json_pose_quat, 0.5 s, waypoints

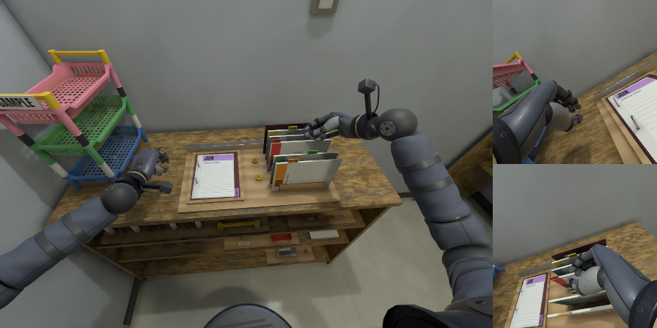R 575 -260 222, 22 78 -59, 89 -40 -20, 10, tips 15 34 125, 21 59 125, 4 59 125, -12 59 121, -28 62 110. L 608 202 107, 55 -15 -82, -83 5 -56, 8, tips 15 -35 124, 21 -58 126, 4 -58 125, -12 -59 122, -28 -61 109. Base. Head -8 48. Camera 128 -11 613, 66 -9 -75, -13 -99 0
{"right": {"position": [0.575, -0.260, 0.222], "rotation": [0.316, -0.771, -0.447, -0.326], "gripper": 0.010, "thumb": [0.015, 0.034, 0.125], "index": [0.021, 0.059, 0.125], "middle": [0.004, 0.059, 0.125], "ring": [-0.012, 0.059, 0.121], "little": [-0.028, 0.062, 0.110]}, "left": {"position": [0.608, 0.202, 0.107], "rotation": [0.160, -0.643, 0.706, -0.252], "gripper": 0.008, "thumb": [0.015, -0.035, 0.124], "index": [0.021, -0.058, 0.126], "middle": [0.004, -0.058, 0.125], "ring": [-0.012, -0.059, 0.122], "little": [-0.028, -0.061, 0.109]}, "base": [0.000, 0.000, 0.000], "head": [-0.133, 0.845]}

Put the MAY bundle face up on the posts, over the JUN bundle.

{"right": {"position": [0.619, -0.385, 0.204], "rotation": [0.189, -0.694, -0.619, -0.315], "thumb": [0.015, 0.035, 0.124], "index": [0.021, 0.058, 0.125], "ring": [-0.012, 0.059, 0.122]}, "left": {"position": [0.609, 0.202, 0.107], "index": [0.021, -0.057, 0.125], "ring": [-0.012, -0.060, 0.122]}, "head": [-0.132, 0.842]}
